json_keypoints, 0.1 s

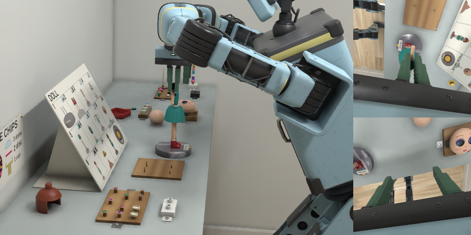R 414 -229 200, 1 0 -100, 1 -100 0, 80. L 434 58 234, 0 -2 -100, 100 -2 0, 9. Base. Camera 274 1758 657, 8 -95 -29, -99 -10 4
{"right": {"points": [413.1, -228.3, 320.5, 414.0, -178.5, 200.3, 414.7, -278.6, 200.6]}, "left": {"points": [434.1, 60.6, 353.6, 448.6, 57.7, 233.6, 419.8, 58.3, 233.6]}, "base": [0.0, 0.0, 0.000]}

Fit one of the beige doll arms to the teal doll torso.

{"right": {"points": [413.2, -228.2, 320.8, 414.0, -178.3, 200.7, 414.6, -278.5, 200.9]}, "left": {"points": [433.2, 54.7, 325.4, 442.9, 53.6, 205.4, 422.8, 53.8, 205.5]}, "base": [-0.1, 0.0, 0.000]}
